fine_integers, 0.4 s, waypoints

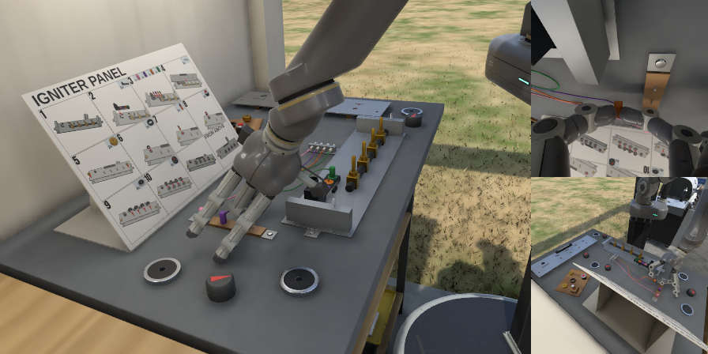R 628 125 32, 38 -39 -84, 53 84 -15, 4, tips 0 -16 159, 30 130 152, 0 11 161, -30 124 158. Base. Camera 537 795 428, 8 -89 -46, -100 -5 -8
62843,12534,3210,6674,25271,-3996,368,0,-1608,15921,3034,13002,15152,0,1090,16093,-3034,12391,15778,0,0,0

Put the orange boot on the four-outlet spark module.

63161,12400,2887,9167,21761,-2486,0,0,-825,15494,3034,12448,15692,0,-25,15463,-3034,12791,15377,-6,1,2
